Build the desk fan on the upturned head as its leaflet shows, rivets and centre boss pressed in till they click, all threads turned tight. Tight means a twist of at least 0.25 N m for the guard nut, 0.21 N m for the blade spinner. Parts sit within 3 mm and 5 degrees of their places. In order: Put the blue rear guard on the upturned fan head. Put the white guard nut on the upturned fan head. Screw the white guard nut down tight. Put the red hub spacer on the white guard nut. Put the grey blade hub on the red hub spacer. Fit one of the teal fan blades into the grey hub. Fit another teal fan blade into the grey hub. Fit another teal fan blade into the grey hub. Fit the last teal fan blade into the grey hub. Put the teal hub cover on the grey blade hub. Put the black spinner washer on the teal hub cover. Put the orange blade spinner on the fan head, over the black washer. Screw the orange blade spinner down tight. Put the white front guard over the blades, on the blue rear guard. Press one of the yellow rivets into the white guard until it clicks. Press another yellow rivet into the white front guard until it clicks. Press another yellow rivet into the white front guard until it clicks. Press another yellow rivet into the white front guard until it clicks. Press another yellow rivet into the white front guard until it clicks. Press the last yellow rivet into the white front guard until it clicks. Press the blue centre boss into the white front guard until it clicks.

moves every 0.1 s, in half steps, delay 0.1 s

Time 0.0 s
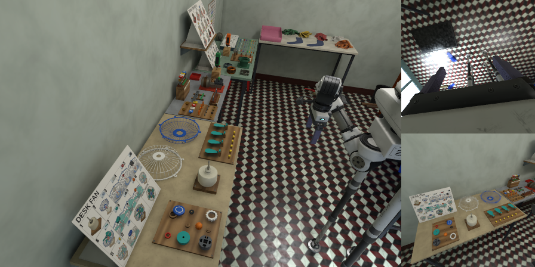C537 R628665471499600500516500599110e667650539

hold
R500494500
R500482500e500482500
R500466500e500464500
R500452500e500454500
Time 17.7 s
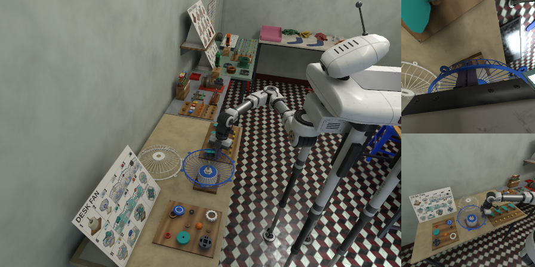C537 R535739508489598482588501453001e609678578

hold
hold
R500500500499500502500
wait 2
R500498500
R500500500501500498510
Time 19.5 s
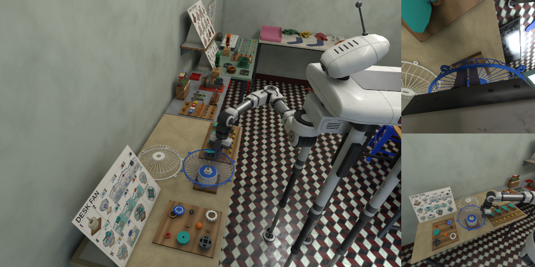C537 R535737508489598482588501453006e609676578

R500454500
R499458502
R499470502
R500486500
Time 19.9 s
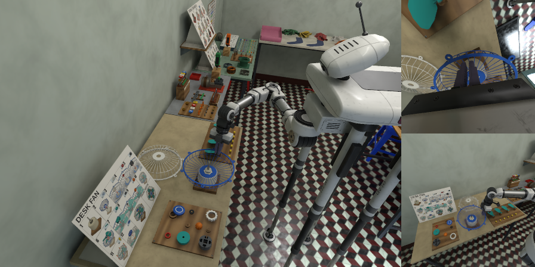C537 R535729508489598482588501453006e609673578

hold
hold
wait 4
R500482497500500500540
R498466490502500501540
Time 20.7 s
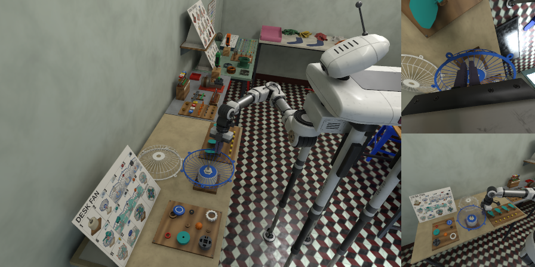C537 R535728508489598482588501453006e610672577

R495458468503500500540
R494458441501500498540
R491464417503500497540
R489472403505500497531
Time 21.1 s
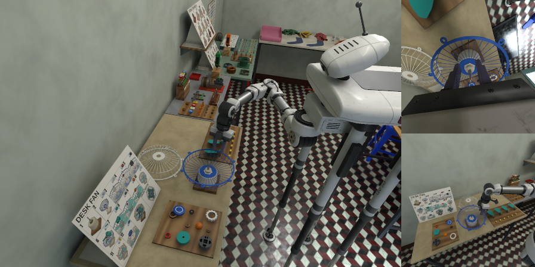C537 R534718497490598484588501453049e600664573

R489482397507500498500
R488488395507500498500
R488496395505500497500
R488504395507500495500
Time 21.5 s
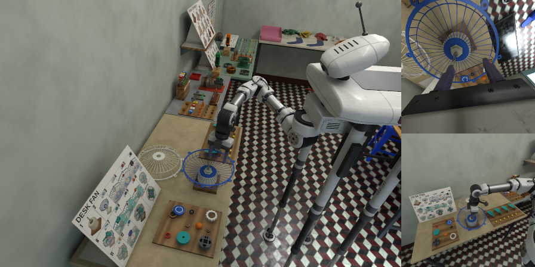C537 R531716475492599489588501453066e579656560

R490512396508500496500
R490518396507500498500
R489528400507500498500
R489540403505500497500
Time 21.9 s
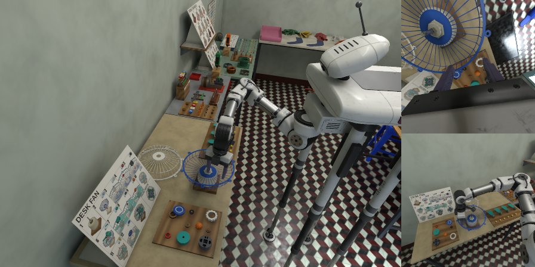C537 R529719453495600494588501453066e561653541

R490552411505500497500
R492564418505500497500
R493578432507500498500
R495588447506500499500
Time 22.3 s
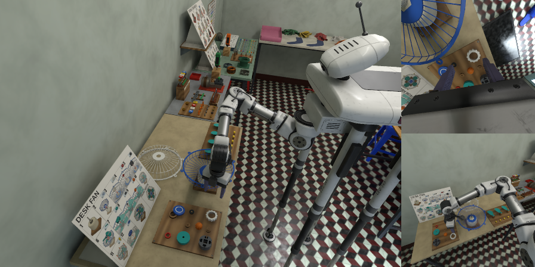C537 R527730438498600498588501453066e551657527

R497588466503500500500
R498580483
R499562494
R500544497
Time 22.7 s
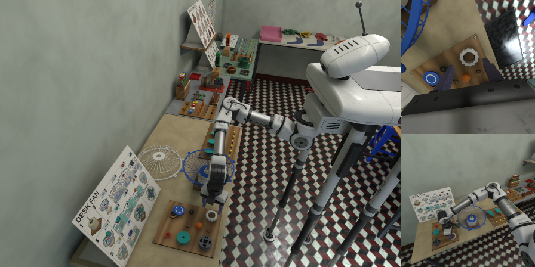C537 R526749431499600501588501453066e544667516

R500522500
hold
hold
R500500500
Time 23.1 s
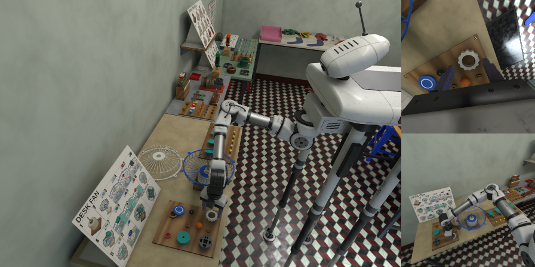C537 R526752431499600500588501453066e544669516

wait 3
R500502500
R500506500
R501510498
R501510498
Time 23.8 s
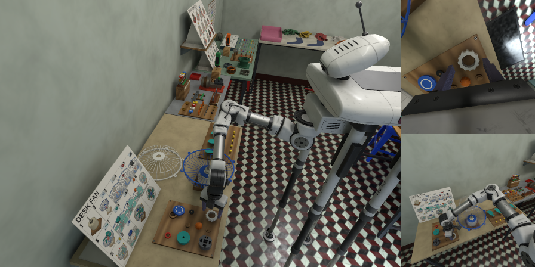C537 R526753431499600500588501453066e544669515

R501510498
R500510500
R500512500
R500512500
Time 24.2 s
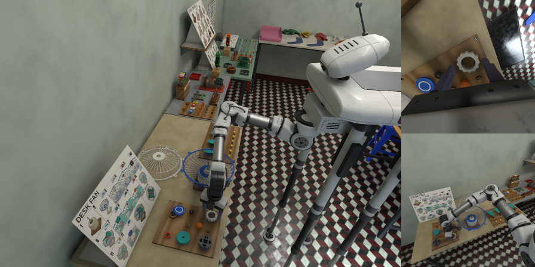C537 R527755431499600500588501453066e543670515

R500510500
R500510500
R500508500
hold
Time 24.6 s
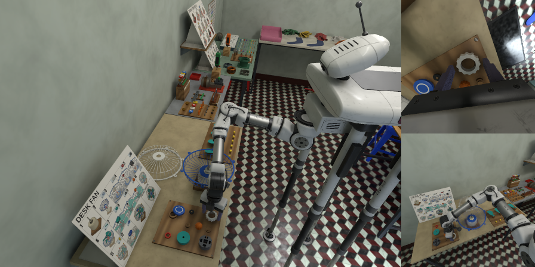C537 R527757431499600500588501453066e543672515

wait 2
R500500500500500500460
R500500500500500500460
R500500500500500500460
hold
R500500500500500500460
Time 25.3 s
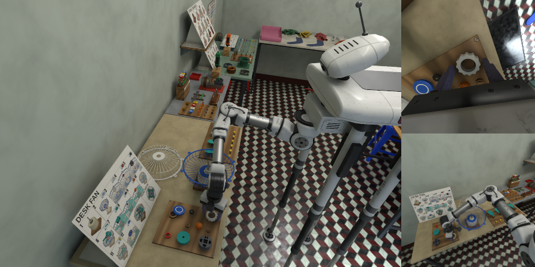C537 R527758431499600500588501453050e543672515

R500500500500500500490
R500500500500500500490
R500500500500500500490
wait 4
R500484500
R500466500
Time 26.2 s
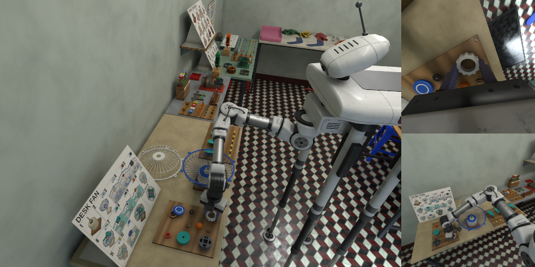C537 R527757431499600500588501453048e543671515

R500442503
R499426507
R499412517
R498404527
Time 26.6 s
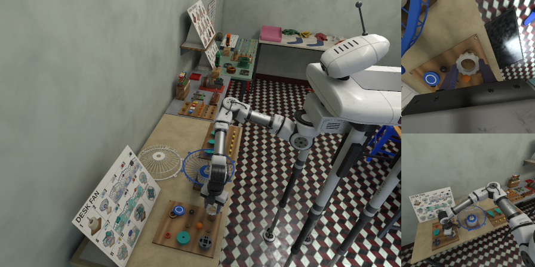C537 R527744432498600500588502453048e545666517

R496402543
R494408555e534460554
R492420569e540466561
R494430580e546472569
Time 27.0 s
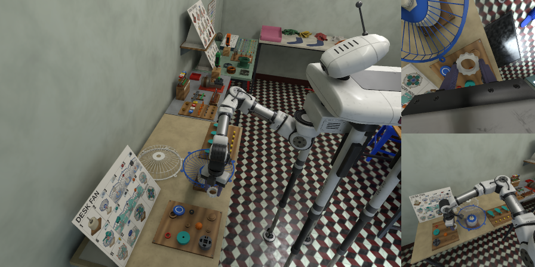C537 R526723444498600500588502453048e553654529

R493442590
R492456597
R490472603
R490484606500500500500
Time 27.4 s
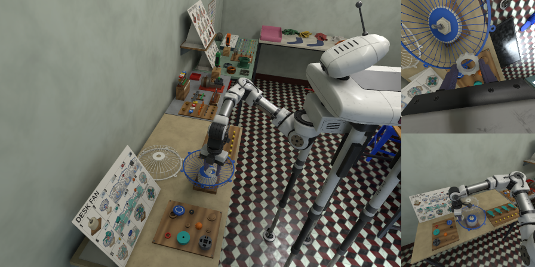C537 R524713461498600500588502453048e561651541

R493500603
R493518593
R494538567
R498552540
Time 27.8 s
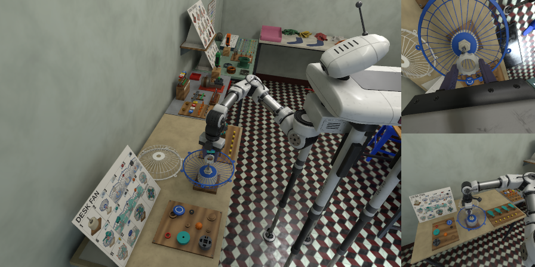C537 R523716483498600500588502453048e575654556

R499562517
R499562504
R500554500
R501540498
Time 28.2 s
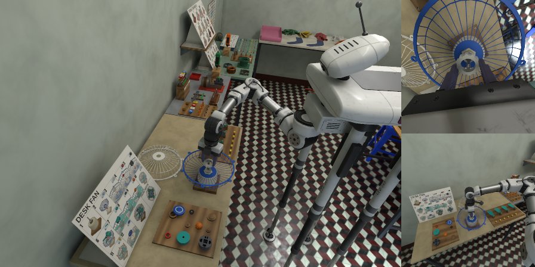C537 R523728485498600500588502453048e575660558

R501522498
hold
hold
hold
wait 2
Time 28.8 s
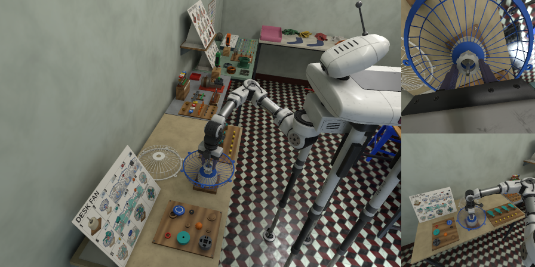C537 R523731485498600500588502453048e574661558

hold
R500502500
R500508500
R500512500
R500512500
R500510500
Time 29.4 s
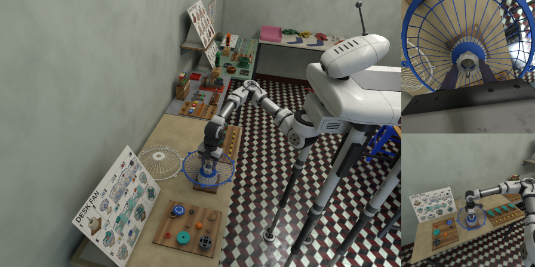C537 R523733485498600500588502453048e574662558

R500510500498500499500
R500512500
R499512502
R500512500
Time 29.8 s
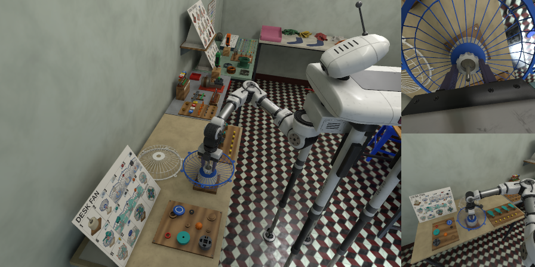C537 R523735485499600500588501453048e574663558

R500512500
R500508500
R499504502
hold
hold
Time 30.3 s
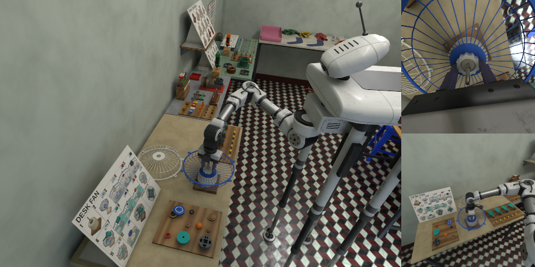C537 R523737485498600500588501453048e573664558

R499504502500522500500
R499504502500558500500
R499502502500586500500
R499502502500598500500
